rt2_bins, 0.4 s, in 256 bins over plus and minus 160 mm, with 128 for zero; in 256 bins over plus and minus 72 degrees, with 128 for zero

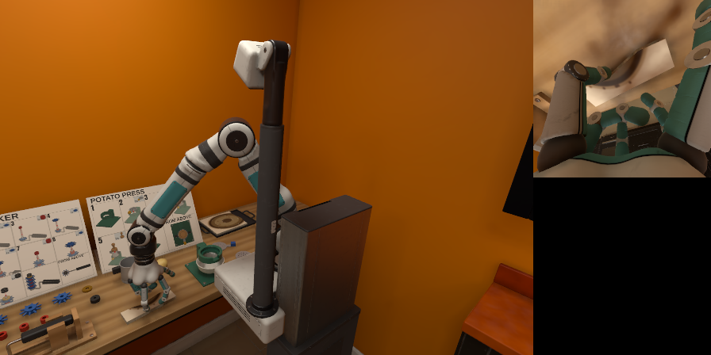R 285 391 42, 0 0 -100, -98 -19 0, 63, tips 0 -39 147, 112 -37 129, 24 33 147, -23 31 147, 20 7 93. Base. Camera -554 590 767, 74 -59 -34, -61 -79 5

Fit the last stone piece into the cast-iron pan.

0 128 128 112 128 128 128 153 128 128 128 128 128 128 128 128 128 128 128 128 128 128 128 128 128 128
